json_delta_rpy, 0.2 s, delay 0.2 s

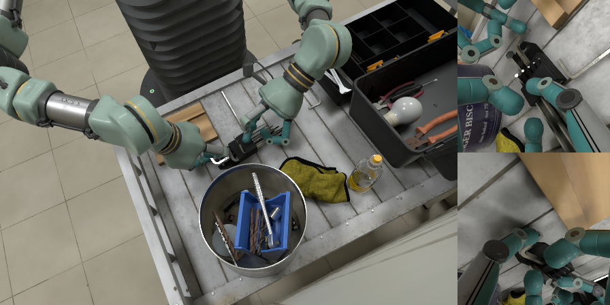R 539 -131 16, -5 34 -94, -42 85 33, 12, tips 0 -3 148, 17 10 108, -17 9 108. L 553 -30 36, 10 -78 -62, -93 15 -34, 10, tips 0 -1 146, 16 -10 108, -16 -10 108. Base. Camera 858 -147 643, -43 9 -90, 44 89 -12

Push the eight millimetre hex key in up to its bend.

{"right": {"position": {"x": -1.1, "y": 10.9, "z": 1.8}, "rotation": {"roll": 1.7, "pitch": 0.2, "yaw": -1.2}, "grip": 0.00}, "left": {"grip": 0.16, "thumb": {"thumb_x": 0.0, "thumb_y": 1.3, "thumb_z": 0.2}}}
